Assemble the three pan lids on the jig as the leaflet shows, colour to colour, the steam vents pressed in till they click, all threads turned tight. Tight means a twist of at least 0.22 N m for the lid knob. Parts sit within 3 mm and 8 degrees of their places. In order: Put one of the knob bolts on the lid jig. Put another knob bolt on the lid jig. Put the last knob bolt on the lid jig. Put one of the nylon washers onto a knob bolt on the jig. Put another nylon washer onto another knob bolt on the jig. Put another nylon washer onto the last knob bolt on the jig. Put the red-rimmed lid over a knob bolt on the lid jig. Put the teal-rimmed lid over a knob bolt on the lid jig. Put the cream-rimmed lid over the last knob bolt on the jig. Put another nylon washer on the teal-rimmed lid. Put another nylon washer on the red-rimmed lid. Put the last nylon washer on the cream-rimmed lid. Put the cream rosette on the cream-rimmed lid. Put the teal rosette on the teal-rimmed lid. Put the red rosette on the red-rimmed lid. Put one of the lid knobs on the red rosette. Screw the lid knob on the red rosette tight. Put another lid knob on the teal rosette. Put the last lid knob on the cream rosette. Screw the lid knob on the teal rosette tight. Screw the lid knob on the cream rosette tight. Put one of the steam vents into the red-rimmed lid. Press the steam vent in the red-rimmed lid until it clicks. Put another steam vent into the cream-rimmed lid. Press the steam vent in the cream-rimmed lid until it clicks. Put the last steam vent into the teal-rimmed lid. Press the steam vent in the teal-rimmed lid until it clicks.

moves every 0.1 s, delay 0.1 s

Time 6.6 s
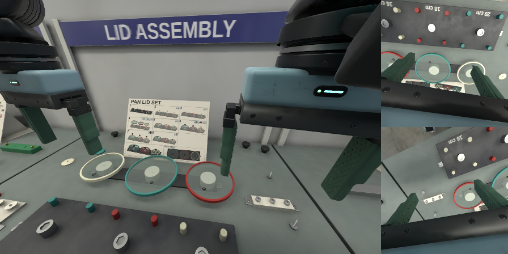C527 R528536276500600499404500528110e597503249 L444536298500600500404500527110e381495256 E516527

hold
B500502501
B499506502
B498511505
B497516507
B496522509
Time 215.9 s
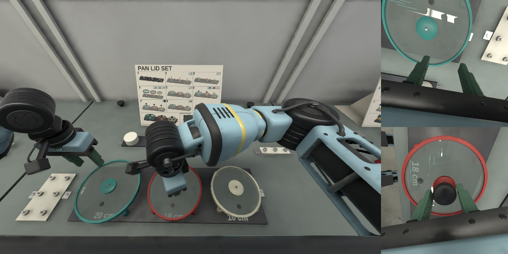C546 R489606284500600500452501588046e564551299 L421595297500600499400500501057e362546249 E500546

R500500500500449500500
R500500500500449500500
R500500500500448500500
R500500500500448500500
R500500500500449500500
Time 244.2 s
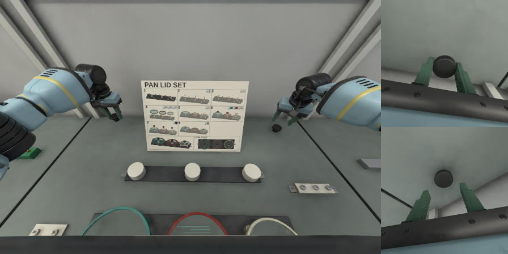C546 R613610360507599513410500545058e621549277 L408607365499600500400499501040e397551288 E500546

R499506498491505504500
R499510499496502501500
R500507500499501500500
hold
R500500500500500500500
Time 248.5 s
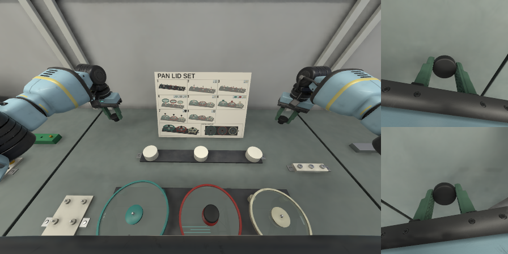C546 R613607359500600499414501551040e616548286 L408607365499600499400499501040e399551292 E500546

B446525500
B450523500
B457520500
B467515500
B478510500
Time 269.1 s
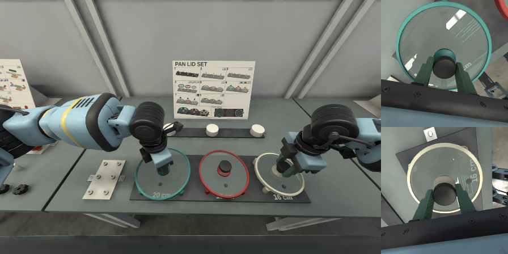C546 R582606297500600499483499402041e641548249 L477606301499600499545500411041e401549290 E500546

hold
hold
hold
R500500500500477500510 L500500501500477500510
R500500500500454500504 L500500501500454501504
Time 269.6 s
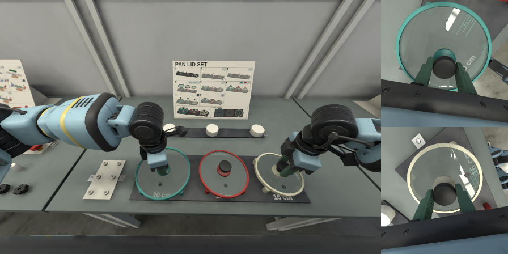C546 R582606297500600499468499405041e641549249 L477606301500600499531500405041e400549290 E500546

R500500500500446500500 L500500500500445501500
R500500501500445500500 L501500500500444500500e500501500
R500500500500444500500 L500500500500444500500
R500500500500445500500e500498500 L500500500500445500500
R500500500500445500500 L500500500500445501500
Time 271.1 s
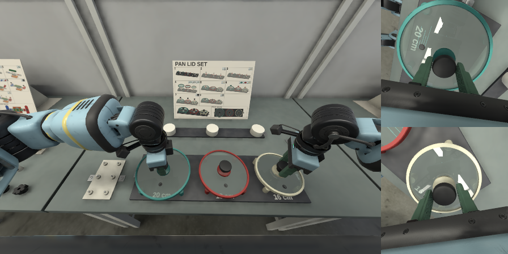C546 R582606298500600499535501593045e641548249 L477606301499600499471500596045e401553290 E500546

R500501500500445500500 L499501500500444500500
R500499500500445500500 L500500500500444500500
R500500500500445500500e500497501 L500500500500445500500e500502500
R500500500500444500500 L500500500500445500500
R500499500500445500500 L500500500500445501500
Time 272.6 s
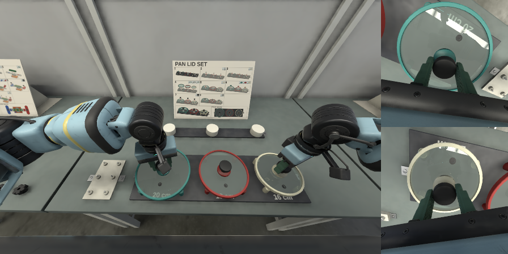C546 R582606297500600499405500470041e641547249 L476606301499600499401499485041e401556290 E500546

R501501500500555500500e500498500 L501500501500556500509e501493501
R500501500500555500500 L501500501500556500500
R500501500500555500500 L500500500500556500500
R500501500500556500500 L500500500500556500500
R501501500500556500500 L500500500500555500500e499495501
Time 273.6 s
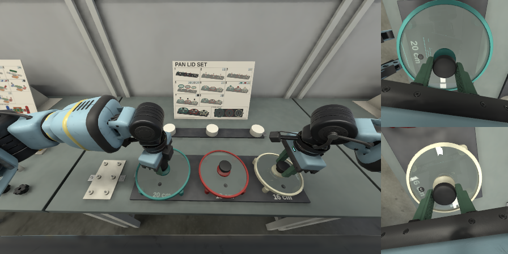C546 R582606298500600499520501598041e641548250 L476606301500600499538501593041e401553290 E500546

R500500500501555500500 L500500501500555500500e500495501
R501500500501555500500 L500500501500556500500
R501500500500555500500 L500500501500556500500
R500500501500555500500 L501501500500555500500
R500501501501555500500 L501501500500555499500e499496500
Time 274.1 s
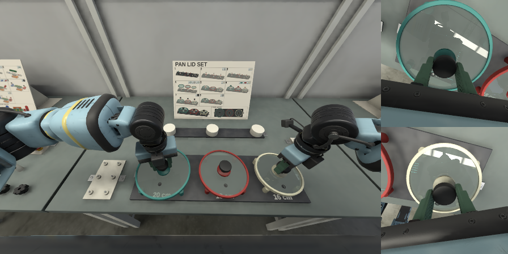C546 R582606297500600499595500532041e641548249 L477606301499600499599501514041e401551290 E500546

R500501500501555500500 L501500500500556499500
R501500500500556500500e500498500 L500500501500556499500
R501500500500556500500 L500500501500556499500
R500500500500555500500 L500500500500556500500
R500501500500555500500 L501500500500552500500e501496501
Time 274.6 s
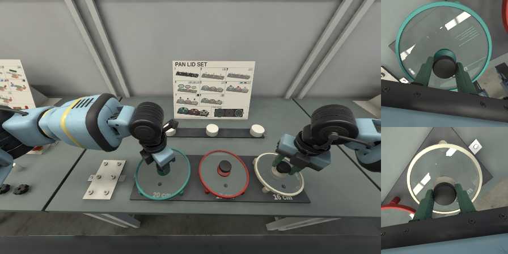C546 R582606298500600499575499434041e641548249 L476606301500600499562500421041e400550290 E500546

R500501500500555500500 L501500500500532500500
R500501500500555500500
R500501500500555500500e500497501 L500500500500502500500
R501501500500552500500
R501500500500532500500
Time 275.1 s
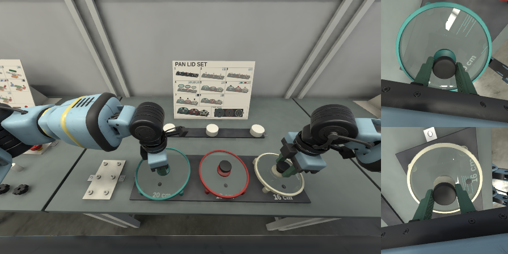C546 R582606297501600499483499402041e641548250 L477606301499600499526500404041e401548290 E500546

R501500500500512500500
hold
hold
R500500500500478500505 L500500500500477500510
R500500500500457500500 L500500500500454500504
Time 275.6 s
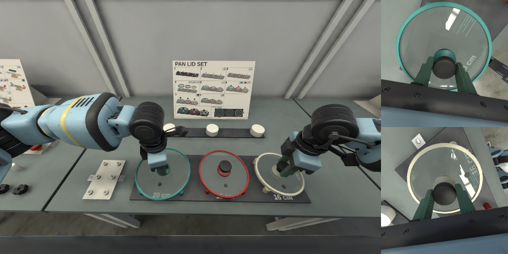C546 R582606297500600499468499405041e641548249 L477606301499600499530500405042e401548290 E500546

R500501500500449500500 L500500500500445500500e501501500
R500500500500448500500 L500500500500445500500
R500500500500448500500 L500500500500445500500
R500500500500448500500e500497500 L500501500500445501500
R500500501500448500500 L500500500500444501500
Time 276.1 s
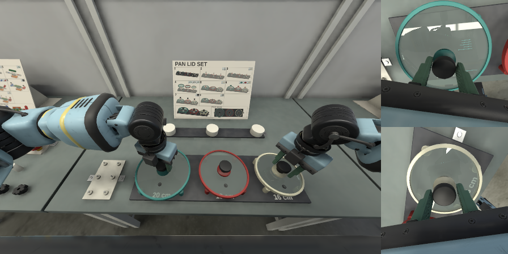C546 R582606297500600499559499419046e641549249 L476606301500600499597500476045e400550290 E500546

R500500501500448500500 L500500500501444500500
R500500500500449500500 L500501500500445500500e500501500
R500500500500449500500 L500500500500445501500
R500500500500449500500 L500499500500445501500
R500500500500448500500e500497500 L500500500500445500500
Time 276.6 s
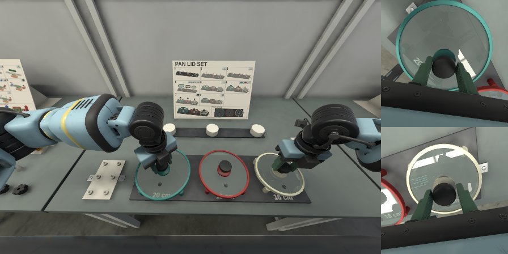C546 R582606297500600499600500503046e641548249 L477606301499600500569501572045e401551290 E500546

R500500500500448500500 L500501500500445500500
R500500500500449500500 L500500500500445500500
R500500500500448500500 L500500500500444500500e500502500
R500500500500448500500 L500500500500445500500
R500500500500448500500 L500500500500445500500
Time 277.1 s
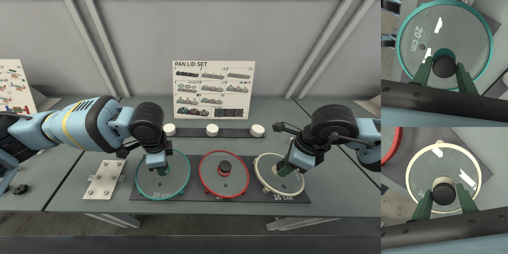C546 R582606297500600499553501585046e641548249 L477606301499600500472500596045e400553290 E500546

R500500500500449500500e500497500 L500500500500445500500
R500500500500449500500 L500500500500445500500
R500500500500449500500 L500500500500445500500e501501500
R500500500500448499500 L500500500500444501500
R500500500500448499500 L500500500500445500500
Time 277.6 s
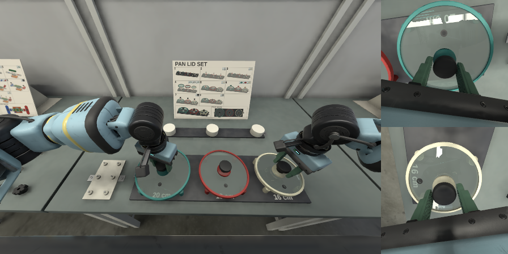C546 R582606297500600499461501592046e641548249 L477606301499600500403499525045e401555290 E500546

R500500500499448500500 L500501500500445500500
R500500500499448500500e500497500 L500500500500445500500e500503499
R500500500500449500500 L500500500500445500500
R500500500500449500500 L500500500500445500500
R500500500500449500500 L500500500500445500500
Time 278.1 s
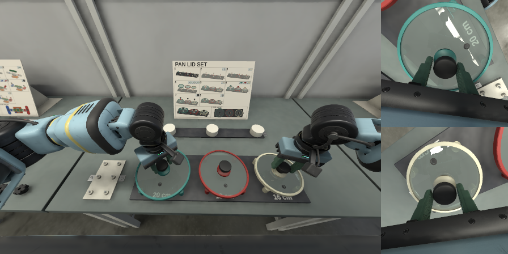C546 R582606298500600499402500519046e641548249 L477607301499600499429499429045e401558289 E500546

R500500500500456500497 L500499501500452500497e500502500
R500500500500493500496 L500500500500491500500
R500500500500533500500e500499500 L500500500500532500496
R500500500500552500497 L500501500500552500500
R500500500500556500500 L500501501500555500497
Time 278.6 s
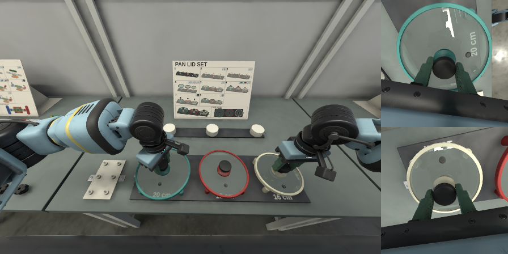C546 R582606298500600499400500507041e641548249 L477606301499600499442499419042e401559290 E500546

R500501500500556500496 L500500501500555500500
R500500501500556500509e500498501 L500500501500556500496e499494501
R501500501500555500500 L500500501500555499509
R501500501500555500500 L500500501500555499500
R501501500500556500500 L501500500500556500500e500494501
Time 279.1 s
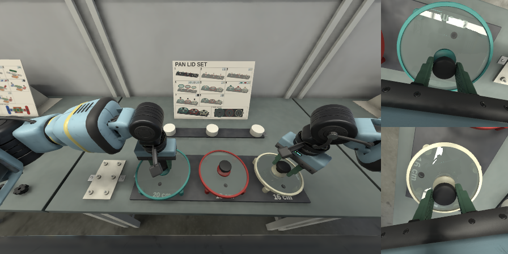C546 R582606298500600499456501590041e641548250 L476606301500600499400500509041e401556290 E500546

R500501500501556500500 L501500500500555500500
R500501500501556500500 L501500501500555500500
R500500500500556500500e500497501 L500501501500555500500
R501500500500555500500 L500501500500555500500e500495501
R501500500500555500500 L500501500500556500500
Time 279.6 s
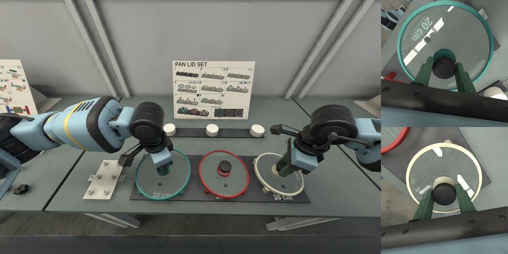C546 R582606297500600499556501583041e641548250 L476606301499600499457501590041e401554290 E500546

R500500500500556500500 L501500500500556500500
R500500500500556500500 L501500500500555499500
R500501501501556500500 L501500500500555499500e499495500
R500501501501555500500 L500500500500555499500
R500500500500555500500 L500500500501556500500
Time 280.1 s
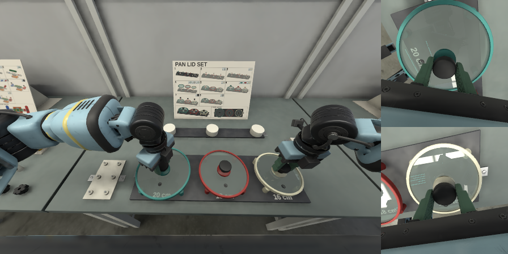C546 R582606298500600499600500493041e641549249 L477607301499600499557501582041e401552290 E500546

R500500500500556500500 L500500500500556500500
R500500500500556500500e500498500 L501500500500555500500e500495501
R500500500500556500500 L501500500500555499500
R501500500500556500500 L501500500500555499500
R500500500500555500500 L500500500500555499500
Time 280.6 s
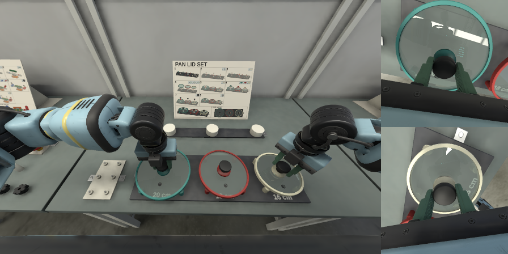C546 R582606298501600499543499410041e641549250 L477607301499600499600501492041e401550290 E500546

R500501500501555500500 L500500500500555500500e500496501
R500501500501552500500e501498499 L501500500500555500500
R501500500500533500500 L501500500500556500500
L500500501500552499500
R500500500500502500500 L500500500500532500500
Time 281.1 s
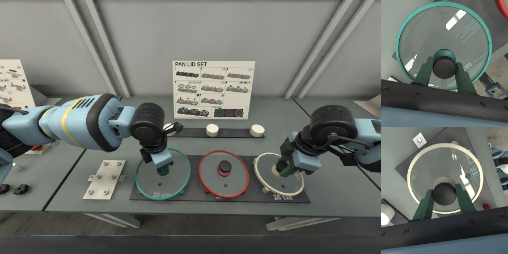C546 R582606298501600499465499406041e641549249 L477607301499600500544500410041e401549290 E500546

L500500500500511500500
hold
hold
R500500500500478500510 L500500500500477500510
R500500500500456500504 L500500500500454500504e500500500
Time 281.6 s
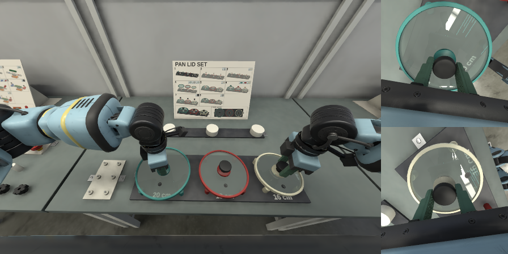C546 R582606298501600499468500405041e641549249 L477606301499600499531500405041e401549290 E500546

R500500500499449500500 L500500501500445500500
R500500500499449500500 L500500501500444501500
R500500500500449500500 L500500500500444501500
R500500500500448500500e501497499 L500500500500445500500e500501500
R500500500500448500500 L500500500500445500500
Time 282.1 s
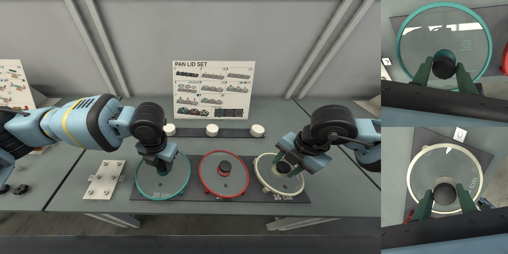C546 R582606297500600499559499419045e641549249 L477606301499600499597501478045e401550290 E500546

R500500500500448500500 L500500500500444500500
R500500500500449500500 L500501500500444500500
R500500500500449500500 L500501500500445501500e501501500
R500500500500448500500 L500500500500445501500
R500500500500448500500 L500499500500445500500
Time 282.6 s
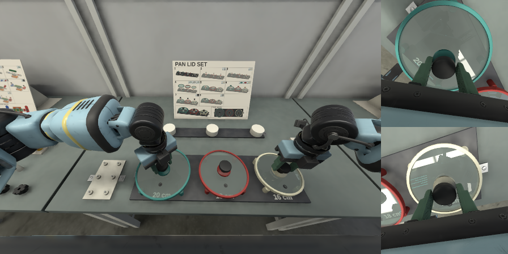C546 R582606297500600499600500504045e641549249 L477607301499600499568501573045e401552290 E500546

R500501500500449500500 L500500499500444500500
R500500500500449500500e500497501 L500500500500444500500e501502500
R500500500500448500500 L500500500500445500500
R500499500500448500500 L500500500500445501500
R500500500500449499500 L500500500500444501500
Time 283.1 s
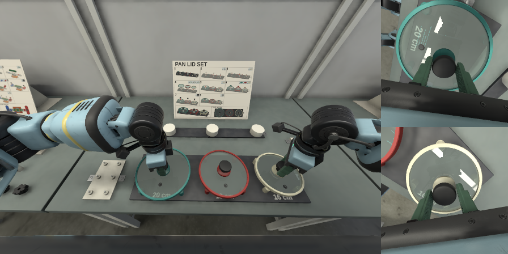C546 R582606297500600499553501585045e641548249 L476606301500600500471500596045e400553290 E500546

R500500500500449500500 L500500500500444500500e500502500
R500500500500448500500e500497500 L500500500500445500500
R500500500500448500500 L500500500500445500500
R500500500500449500500 L500500500500445500500
R500500500499449499500 L500501500500444500500
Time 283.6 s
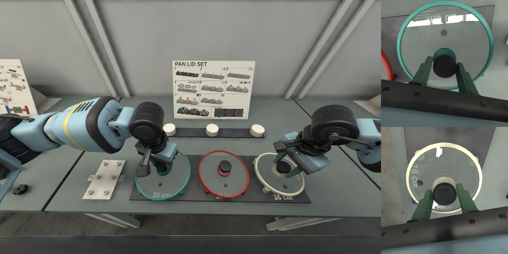C546 R582606297500600499460500592045e641547249 L477606301499600499403499523045e401555290 E500546

R500500500499448499500 L500500500500444500500
R500500500500448500500 L500500500500445500500e499502499
R501500500500449500500 L500500500500445500500
R500500500500449500500 L500500500500452501497
R500501500500448500500e499497501 L500501500500491500500
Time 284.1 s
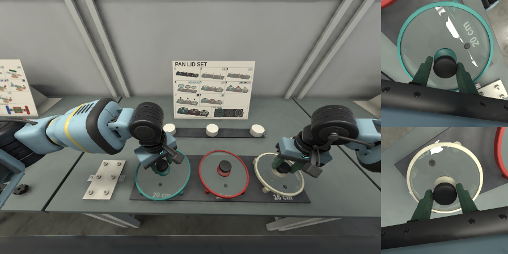C546 R582606297500600499402501519045e641548249 L477606301500600499431499428045e401558289 E500546

R500500501500456500497 L500500501500533500497
R500499500500493500500 L500500500500552500500e499493501
R500500500500533500496 L500500500500555500500
R500500500500552500500 L500500500500556499500
R500500500500556500500 L500500500500556499500
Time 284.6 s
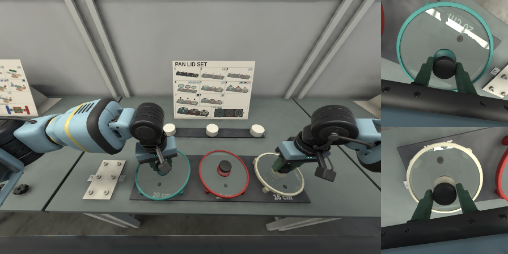C546 R582606297500600499400500507045e641548249 L476607301499600499401499486041e401556290 E500546

R500501500500555500500 L501500501500555500500e500494501
R500501500500555500497 L501500501500555500500
R501501500500556500500e500498500 L501500501500556500500
R501501500500556501500 L501500501500556500500
R501501500501556500496 L501500501500556500500
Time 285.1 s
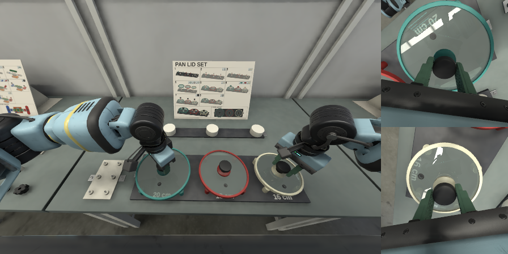C546 R582607298500600499456501590041e641548250 L477607301499600499439500579041e401555290 E500546

R500501500500556500509 L501500500500556499500
R500501501500555500500 L501500500500555499500e499494501
R500501501500555500500e501499500 L501500500501555500500
R501500500501556500500 L501500500501556500500
R501500500501556500500 L501500501500556499500
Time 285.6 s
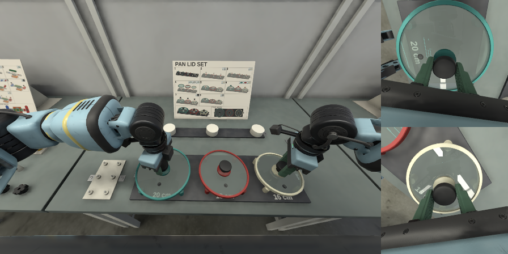C546 R582606298500600499556501583041e641548250 L476607301499600500537501593041e401552290 E500546

R501500500500556500500 L501500501500556499500
R500500500500556500500e500498501 L501500501500556500500
R500500500500555500500 L501500501500555500500e500494501
R500501500500555500500 L501500501500555499500
R501501500500556500500 L501500501500556499500
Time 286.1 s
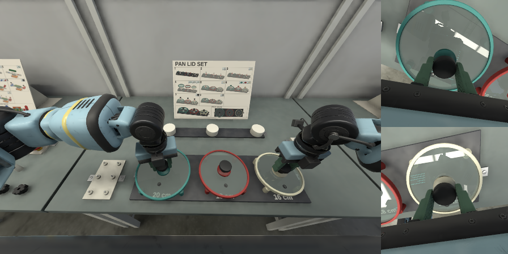C546 R582606297500600499600500493041e641548249 L476607301499600499599501514041e401551290 E500546

R501501500500555500500 L501500501500556499500
R501500500500556500500 L501500501500556499500e500496500
R500500500500556500500 L501500500500556499496
R500500500500556500500 L501500500500556499509
R500500500500555500500e500500500 L500500500500552500500
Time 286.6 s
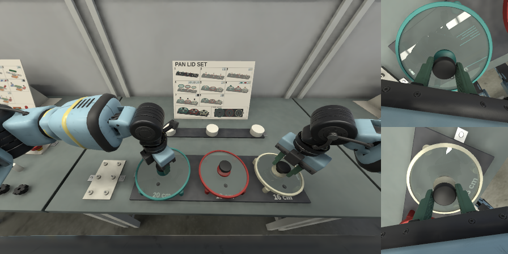C546 R582607297500600499544499410041e641549249 L477607301499600499562500421041e401549290 E500546

R501501500500555500500 L500500500500532500500
R501501500500552500509 L500500500500512500500
R500501500500533500500
R499500500500512500500
hold
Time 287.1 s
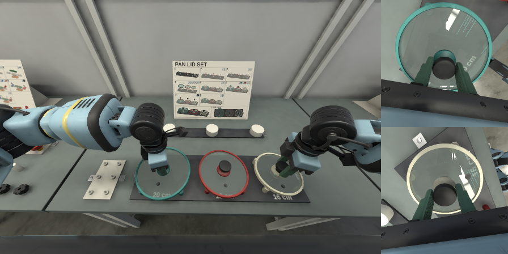C546 R582607298500600499466499406042e641550249 L477607301499600499526499404041e401549290 E500546

hold
hold
hold
hold
hold
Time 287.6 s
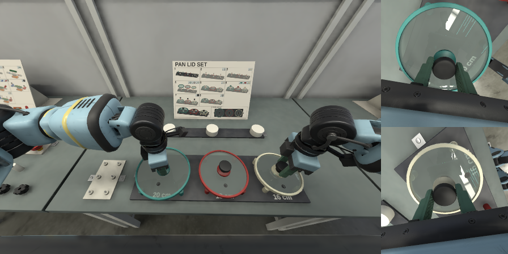C546 R582607298500600499465499406042e641550249 L477607301499600499526499404041e401549290 E500546

hold
hold
R500500500500500500510 L500500500500500500510
R500500500500500500506 L500500500500500500506
hold
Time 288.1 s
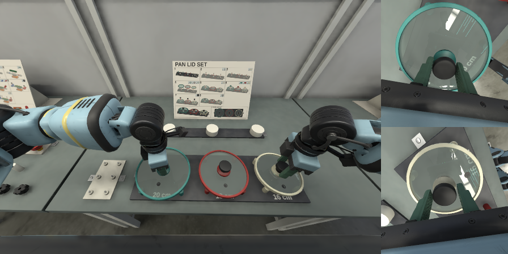C546 R582607298500600499465499406050e641550249 L477607301499600499527499404049e401549290 E500546

hold
R500500500500489500500 L500500500500488500500
R500500500500468500500e500496500 L500500500500466500500e501499501
R500500500500454500500 L499500500500451500500
R500499500500449500500 L500500500500447500500
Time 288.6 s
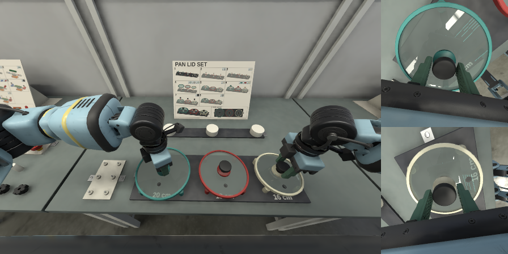C546 R582607297500600499496499400047e641549249 L477607301499600499557500418047e401549290 E500546

R500500500500449500500 L500500500500446501500
R500500500500449500500 L500500500500446501500
R500500500500448500500 L500500500500445500500e500500500
R500500500500448500500e499498501 L500501500500446500500
R500500500500449499500 L500500500500446501500
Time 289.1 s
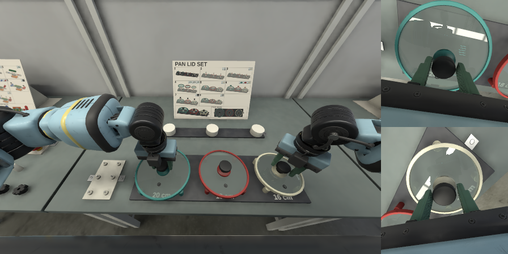C546 R582606297500600499580499440047e641549249 L477606301500600499600500505047e400550290 E500546

R500500500500449500500 L500500500500446501500
R500501500500449500500 L500501500500446500500
R500500500500449500500e500498500 L500500500500446500500
R500499500500449500500 L500500500500446500500
R500499500500449500500 L500500500500445501500
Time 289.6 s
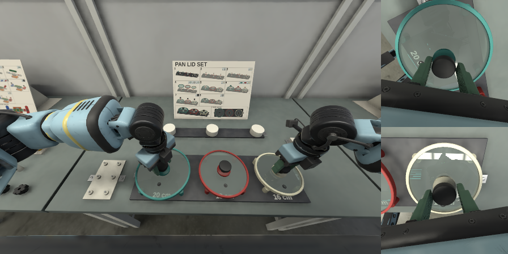C546 R582607297500600499595500532047e641549249 L477607301500600499548501588047e400552290 E500546

R500501500500449500500 L500500500500446501500e501501501
R500501500500448500500e500499500 L500500500500446500500
R500500500500449500500 L500500500500446500500
R500499500500449500500 L500500500500446500500
R500500500500449500500 L500500500500458500500
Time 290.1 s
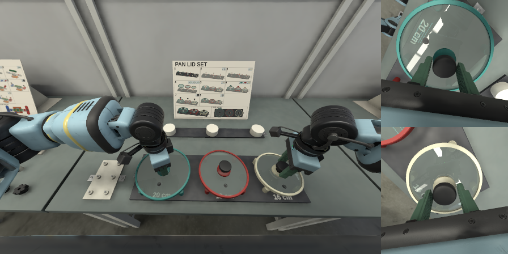C546 R582607297500600499528501596047e641548249 L477607301499600499450500587047e401554290 E500546

R500500500500449499500e500497501 L500500500500480500500
R500500500500449499500 L500500500500495500500
R500500500499449500500
R500500500499460500500
R500500500500481500500
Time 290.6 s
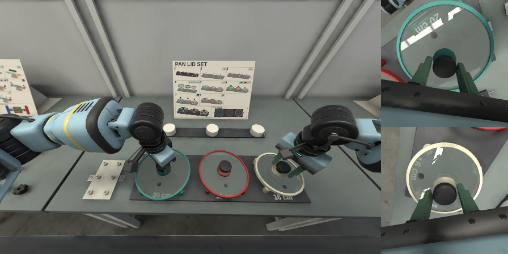C546 R582606297500600499439501579047e641548249 L477607301500600499428500569047e401555290 E500546

hold
R500500500500500500500
hold
R500500500500500500460 L500500500500500500460
R500500500500500500460 L500500500500500500460
R500500500500500500460 L500500500500500500460
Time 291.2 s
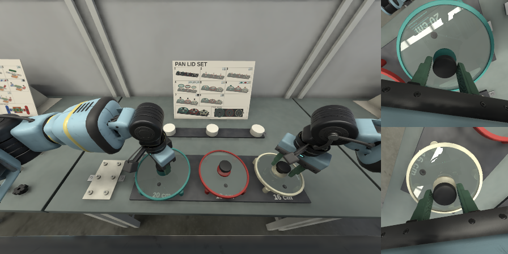C546 R582606297500600499431501573042e641548249 L477607301500600499428500569047e401555290 E500546

L500500500500500500490
R500500500500508500500 L500500500500507500490
R500500500500522500500 L500500500500519500490
R500500500500531500500 L500500500500528500500e500495501
R500500500500534500500e500498500 L500500500500532500500
